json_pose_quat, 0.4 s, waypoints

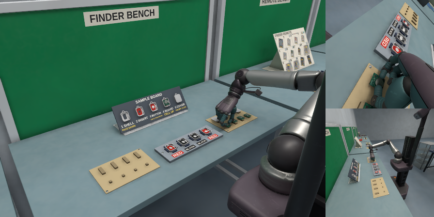R 425 -160 9, 0 0 -100, -6 100 0, 7, tips 18 31 106, 18 62 108, 7 44 66, -10 41 60, -22 41 54. Base. Camera -222 682 625, 72 -53 -46, -60 -80 -1
{"arm": {"position": [0.425, -0.160, 0.009], "rotation": [0.002, 0.031, -1.000, 0.001], "gripper": 0.007, "thumb": [0.018, 0.031, 0.106], "index": [0.018, 0.062, 0.108], "middle": [0.007, 0.044, 0.066], "ring": [-0.010, 0.041, 0.060], "little": [-0.022, 0.041, 0.054]}, "base": [0.000, 0.000, 0.000]}

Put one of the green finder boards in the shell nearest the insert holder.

{"arm": {"position": [0.425, -0.160, 0.014], "gripper": 0.000, "thumb": [0.018, 0.034, 0.105], "index": [0.019, 0.059, 0.106], "ring": [-0.010, 0.041, 0.059], "little": [-0.021, 0.040, 0.054]}}
